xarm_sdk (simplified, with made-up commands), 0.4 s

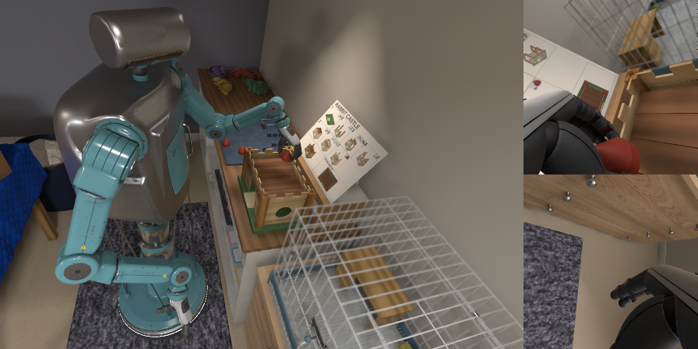R 156 -361 732, -53 -18 -83, 74 -57 -35, 96, tips 15 -12 123, 21 106 124, 4 106 125. L 524 233 1066, 0 0 -100, -89 45 0, 37, tips 15 -20 124, 21 -72 125, 4 -73 125. Base. Camera 320 -733 1774, 9 75 -65, 99 1 15
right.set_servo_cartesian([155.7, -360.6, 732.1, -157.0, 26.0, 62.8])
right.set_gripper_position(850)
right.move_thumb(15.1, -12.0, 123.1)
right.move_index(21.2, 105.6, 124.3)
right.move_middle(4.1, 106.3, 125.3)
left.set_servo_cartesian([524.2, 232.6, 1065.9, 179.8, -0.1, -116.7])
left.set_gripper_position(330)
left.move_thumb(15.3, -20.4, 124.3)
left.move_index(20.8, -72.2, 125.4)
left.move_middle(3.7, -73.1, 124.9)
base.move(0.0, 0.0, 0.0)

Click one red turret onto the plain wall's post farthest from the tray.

right.set_servo_cartesian([155.6, -360.8, 732.1, -157.0, 26.0, 62.8])
right.move_thumb(15.0, -12.0, 123.1)
right.move_middle(4.0, 106.3, 125.3)
left.set_servo_cartesian([593.5, 132.6, 1064.3, 180.2, -0.1, -119.9])
left.set_gripper_position(194)
left.move_thumb(17.3, -43.3, 118.3)
left.move_index(20.7, -57.2, 121.4)
left.move_middle(4.7, -66.1, 122.8)
base.move(0.1, 0.0, 0.0)
